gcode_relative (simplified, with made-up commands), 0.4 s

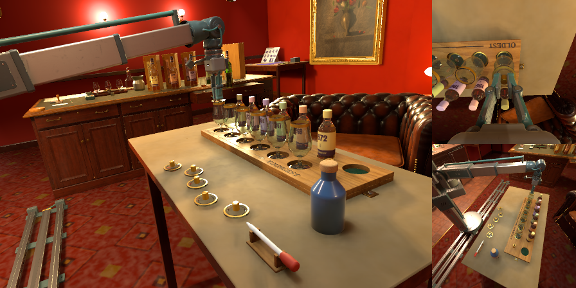R 706 -589 155, 0 0 -100, 80 60 0, 13. Base. Camera -310 -791 309, 93 21 -31, 19 -98 -9

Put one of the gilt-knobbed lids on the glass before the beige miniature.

G91 G1 X0.1 Y0.0 Z-1.8 A0.0 B0.0 C0.0 S31.7
